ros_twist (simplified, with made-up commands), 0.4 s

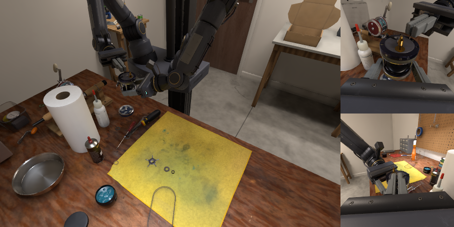R 445 85 200, 36 93 -10, 93 -36 6, 3. L 459 124 126, 30 -89 -34, -95 -32 0, 69. Base. Camera 898 632 594, -60 -41 -69, -56 83 0

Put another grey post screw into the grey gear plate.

right_twist: {linear: {x: -0.001, y: -0.001, z: -0.011}, angular: {x: 0.00, y: 0.00, z: 0.00}}
right_gripper: {position: 0.006}
left_twist: {linear: {x: 0.000, y: 0.000, z: 0.000}, angular: {x: 0.00, y: 0.00, z: 0.00}}
left_gripper: {position: 0.059}
cmd_vel: {linear: {x: 0.000, y: 0.000}, angular: {z: 0.000}}
